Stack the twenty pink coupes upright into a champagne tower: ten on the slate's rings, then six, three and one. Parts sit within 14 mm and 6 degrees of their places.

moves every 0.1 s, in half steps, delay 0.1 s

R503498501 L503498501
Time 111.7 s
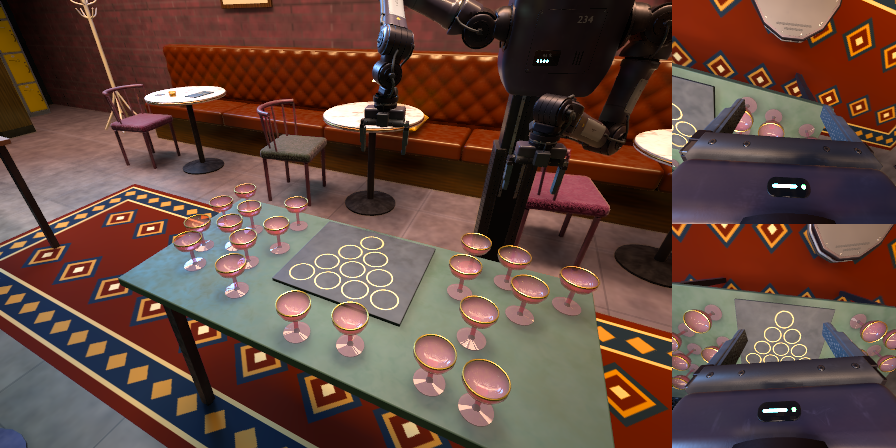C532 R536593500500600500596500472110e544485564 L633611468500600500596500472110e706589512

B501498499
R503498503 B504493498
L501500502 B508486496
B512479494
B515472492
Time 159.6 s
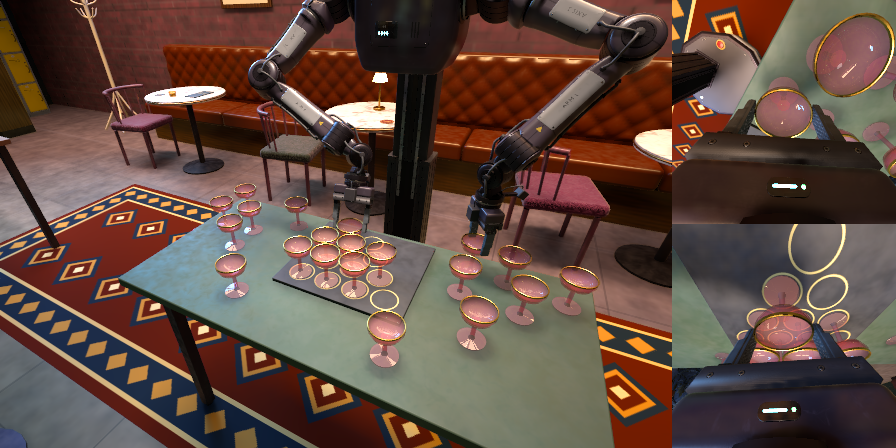C532 R509640466486591462594500466079e451544526 L599643449500600500504500400079e653519451

hold
hold
L498498501500500500490
R499496503
R499488503e499496496 L499488503500498500500
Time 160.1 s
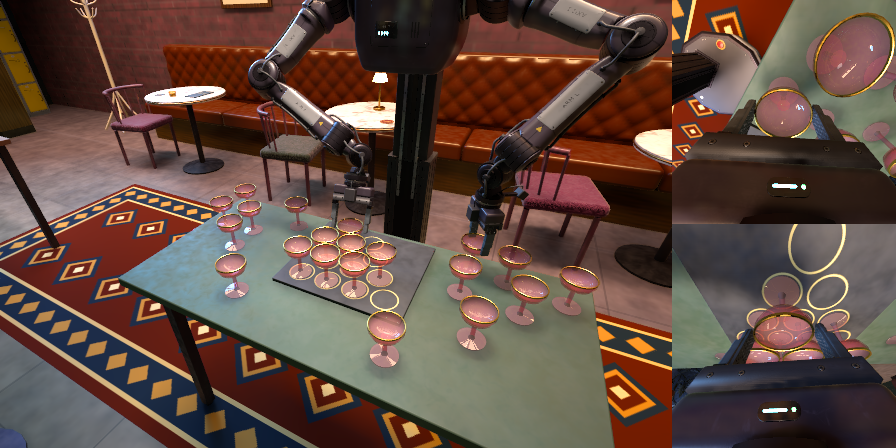C532 R509640466486591462594500466088e451544526 L599643449500600500504500400079e653520451

R497476503498502501500e496496501 L499476503500496500500
R494458507498508501500e491498514 L491464504500490500500
R489446515496512501509 L477456507500486500500
R474448527496512501500 L451458511500484500500
R459458542497514503500 L426466514500482500500
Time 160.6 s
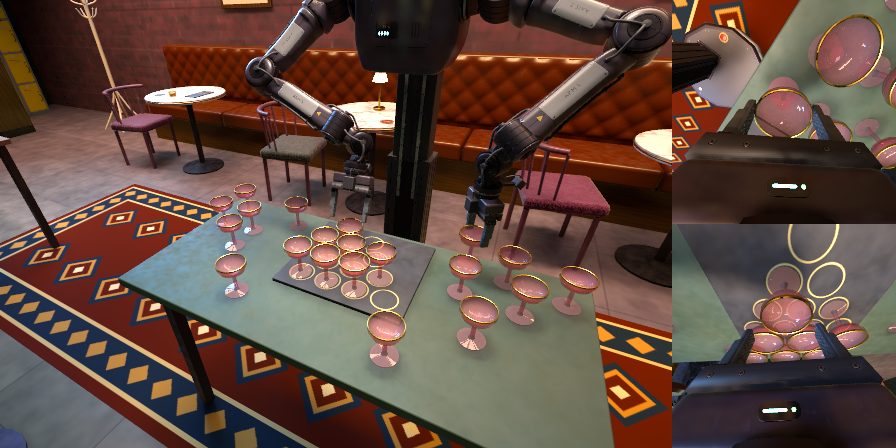C532 R507630468483590461592500460088e448543529 L595636450500600500512500401079e654517451

R443476557494514502500 L408476517500482500500e444542468
R432490568494514502500 L400484519500482500500e430550465
R428498572495514504500 L400490519500482500500e424554470
R431502575495514504500 L400494519500480500500e417554475
R431504575496514501500 L402496518500480500500
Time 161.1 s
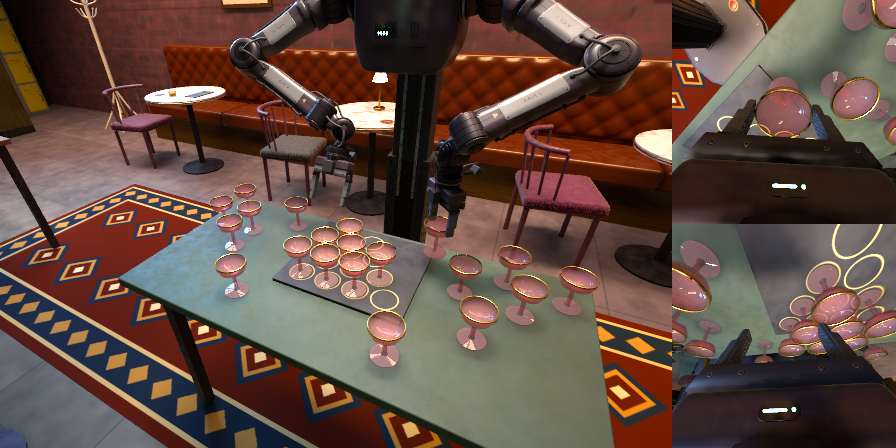C532 R490626485475588460585500448097e436530538 L569631454500600500529500404079e640528444

R431506575496514501500e475448519 L402498520500482500500
R432510577497514503500e484470535 L402500520498482501500
R431514575495514504500e490488549 L404502519499482503500
R438520566495514504500e497504557 L412504516501482502500
R451526554495512504500e502512553 L426508514500482500500
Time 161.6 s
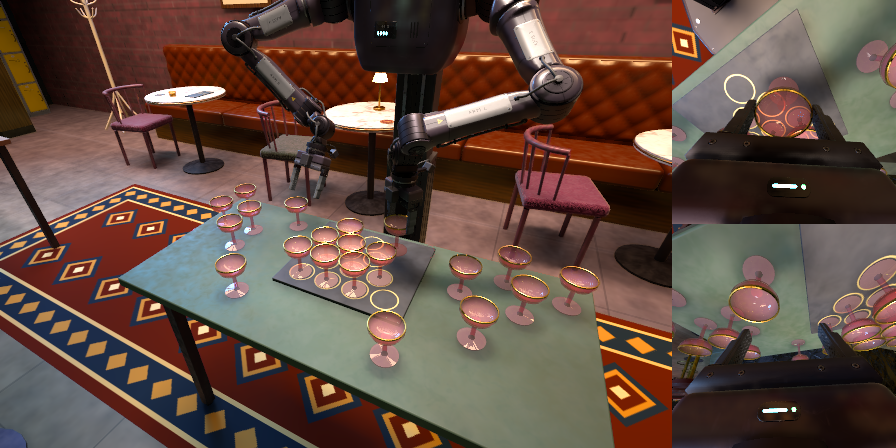C532 R471628504468586460578500437097e430519545 L542632458500600500546500411079e615541441

R470524533497510503500e506516530 L452510510500488500500
R488520518499506503500e505516513 L476512505501492502500
R500510504498504501500 L492508501
hold
hold
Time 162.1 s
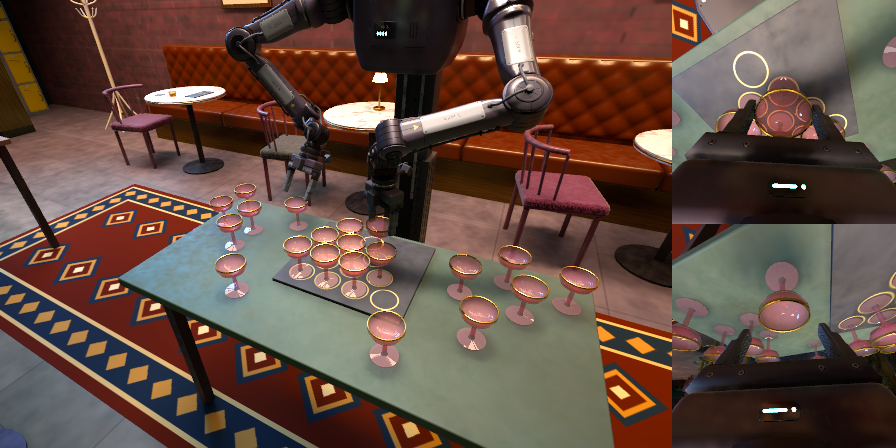C532 R465634511464585461573500432097e431522553 L532634460499600500554500416079e603545443

hold
hold
hold
hold
R504498500
hold
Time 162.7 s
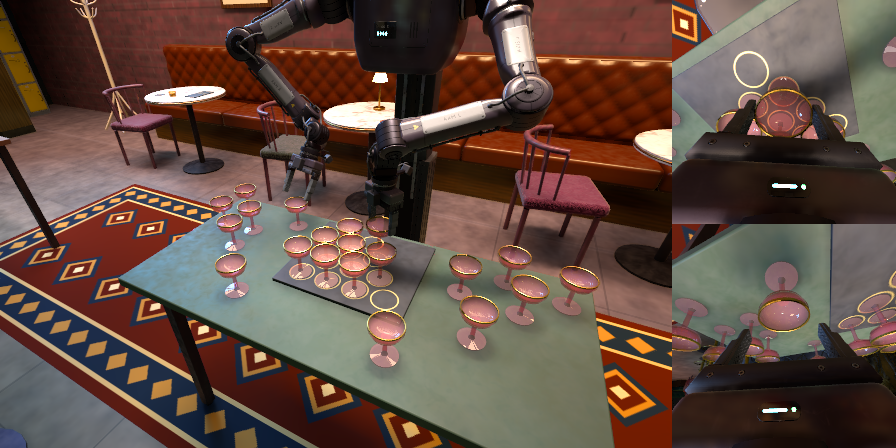C532 R465634511464585461573499432097e431522553 L532634460499600500553500415079e603545443

hold
hold
R501514497e504510505 L499510498
R500530494e510522509 L496520495
R498536494e513526510 L497522497499500498500
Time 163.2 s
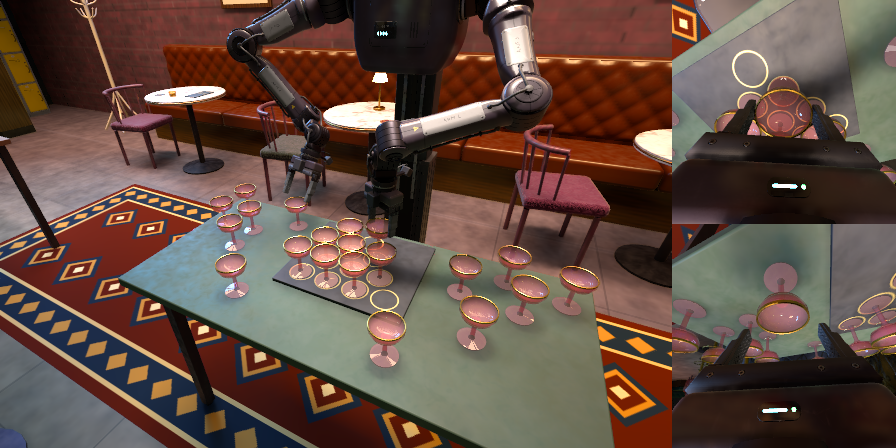C532 R465636510464585461573499432097e432523553 L532636460500600500553500416079e602546443

R499534496501500502474e513526510 L497518499
R502522499e508518510 L500512500
R503510501e504508509 L500506500501500502510
L503500501501500502506
hold
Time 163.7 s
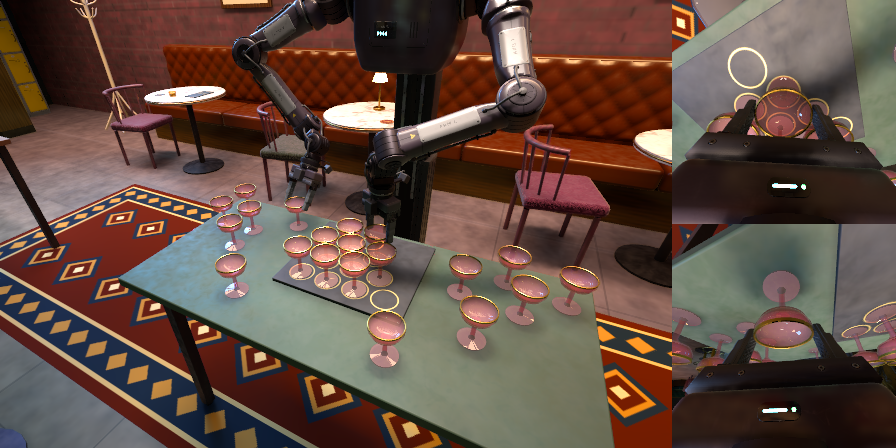C532 R464643509464585461573500432079e434529556 L531640459500600500553500415079e601547444

L503498501
L502498499
R503490503500498500500 L503488501
R503478501e496488521 L502476499498504501500
R506460500500496500500e496482538 L506460493498512501500
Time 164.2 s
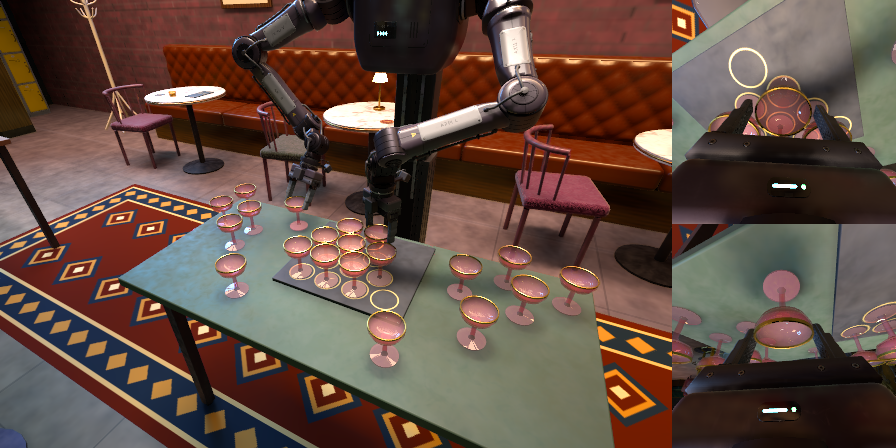C532 R464642509464585461574500433079e434529556 L531639459500600500553500415089e601546444

R510446498500494500500e495476547 L513446484498520501510
R520438492498490501500e497478542 L526448464499526503508
R533438487498488501500e500486526 L540460443499528503500
R551450477500488500500 L551474428501530502500
R565466470500490500500 L555486418501530502500
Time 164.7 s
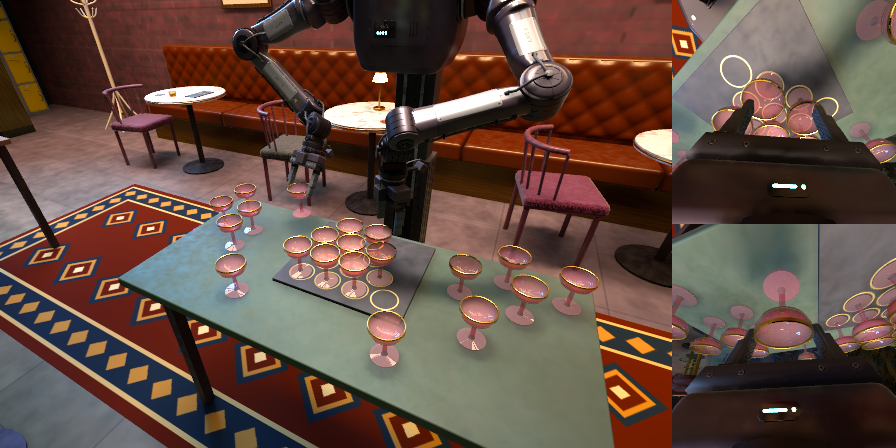C532 R470627507468585458579500439079e433524566 L537627450498600499533500406087e608539439

R577482465498490501500 L558496412499530503500
R585494464498488501500e522558435 L557500415499530503500
R587498463500488500500e531560425 L557500415500530504500
R587500463500488500500e537556425 L557500417500530504500
R587502465500488500500e544550426 L557502417499530503500
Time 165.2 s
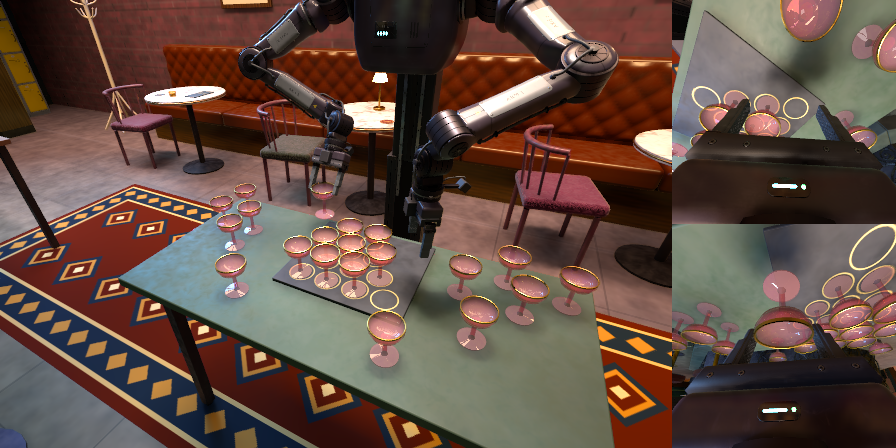C532 R491624497472585455585500448079e438536553 L552626425495600500505500400097e623529436

R585502464500488500500e547544429 L555502416499530503500
R585504464500490500500e550540437 L555504418499530503500
R585508466500490500500 L555506418499532503500
R584510467499488498500 L555508418501532502500
R580516468499488498500 L554510420501530504500
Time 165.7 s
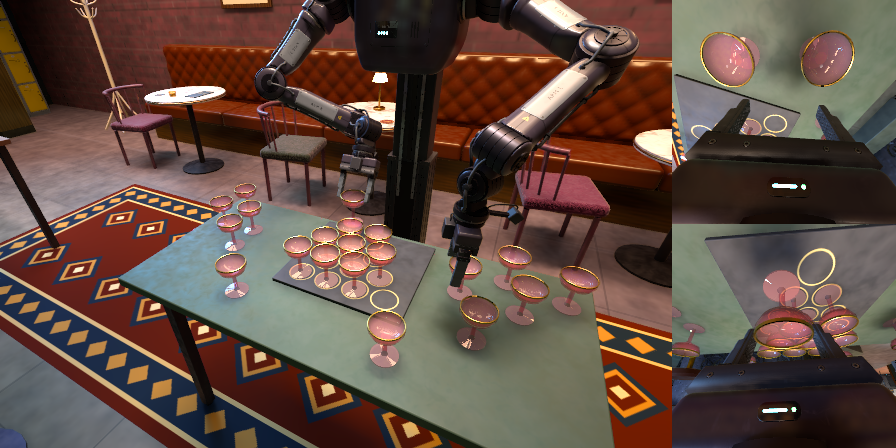C532 R515626486477585452590500457079e452549533 L568628402492600502475500403097e629523435

R568522475500488500500 L545516430500528504500
R553526481500490500500 L539520441499526503500
R530524490499494498500 L526520464500518500500
R513518499499496498500 L510518483498510501500
R503508503 L502510495497506499500
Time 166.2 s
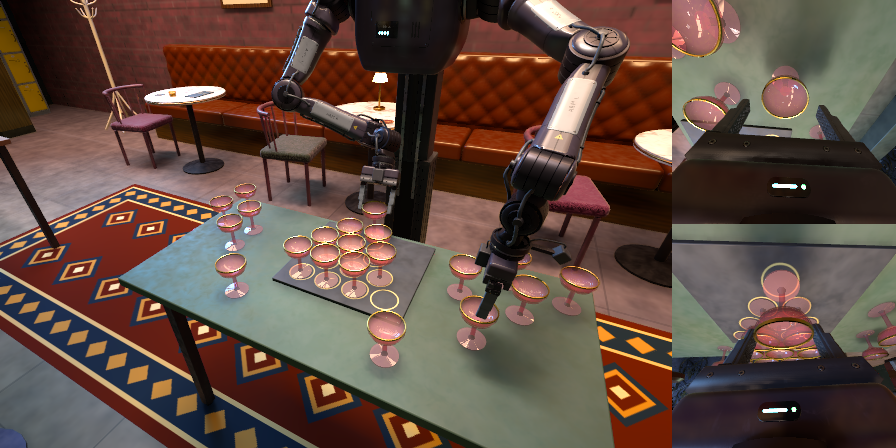C532 R529633479481585451594500465079e464557533 L578633385490599505455500411097e623523433

hold
R500498504
hold
hold
hold
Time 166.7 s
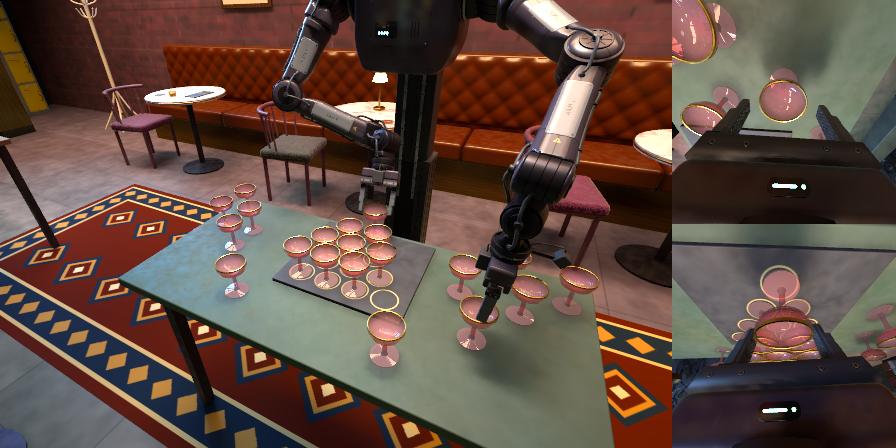C532 R529634480482585450594500465079e464558534 L579634385491599504453500412097e621524433

L498498505
L497498508
hold
R499498503
hold
hold
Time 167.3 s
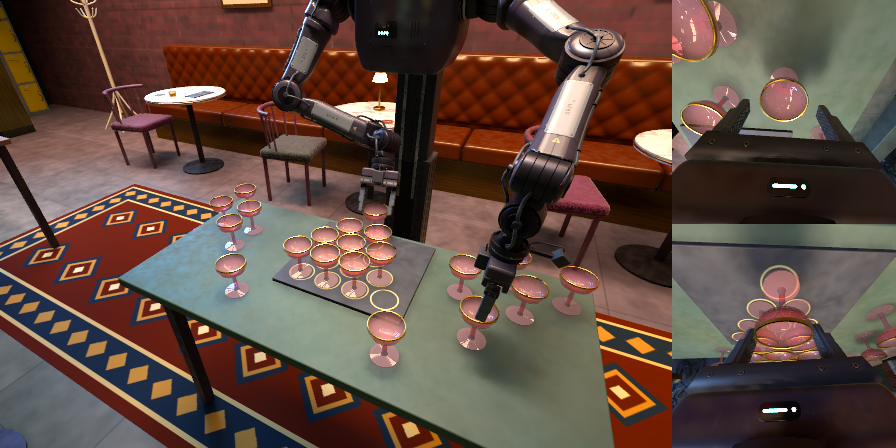C532 R529634480482585450594500465079e464558534 L578634385491599504453500412097e622524433

R495508498 L495512504
R491520493 L491528506
R491524493 L491536506
R494520496498500501500 L495532504500500500474
R498512501 L498522505
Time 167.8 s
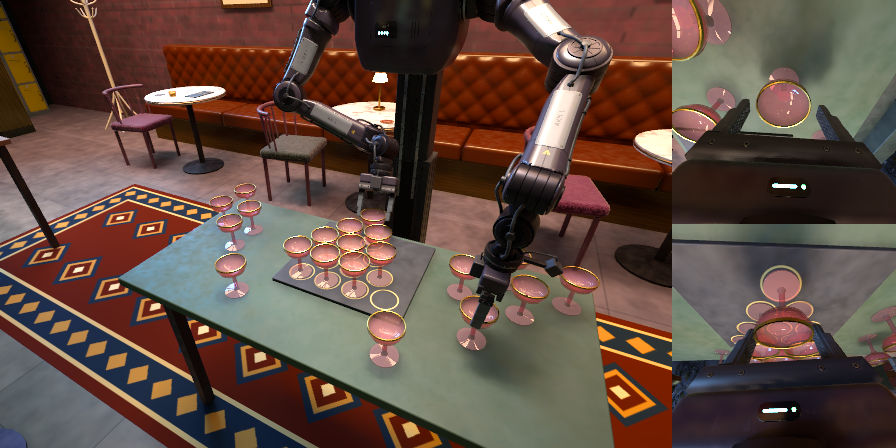C532 R527638478482585450594500465079e465559537 L577641386491599505453500412097e618527433

R501504502500500500510 L500510504
R500500504500500500509 L501502502
R500498504
hold
hold
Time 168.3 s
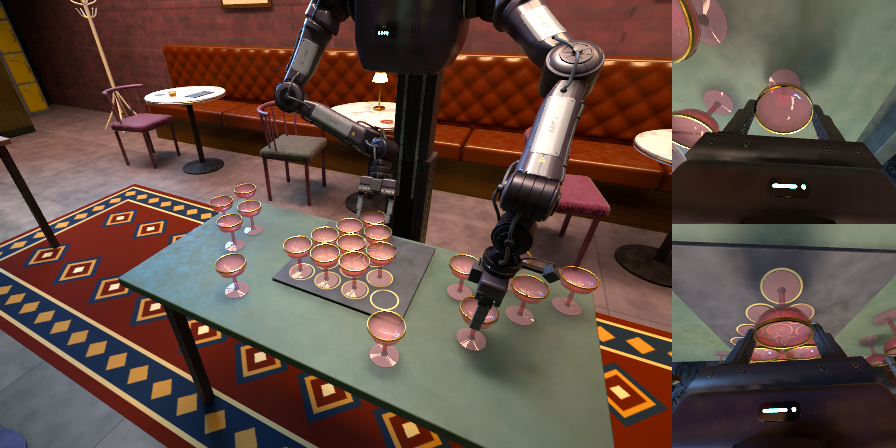C532 R527640478482585450594500465088e466559538 L577643386491599505453500412079e615529433

hold
R499498503
R499488503 L500492504
R497474503 L500484504
R488460498502500499500 L499474503
R474452489502502499509 L495466504500502500500
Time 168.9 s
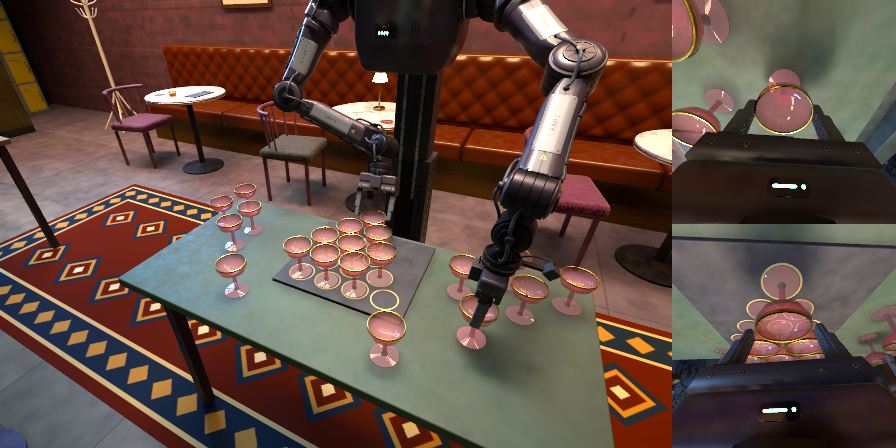C532 R527636478482585450594500466088e464559537 L577641386491599505453500412079e616528433

R448458478502504499500 L488462509500504500500
R426468465504504499500 L477464518500504500500e508480493
R413480459504504499500e474490579 L465468525500504500500
R406490458 L452474532
R404496454502502499500 L446480537500504500500
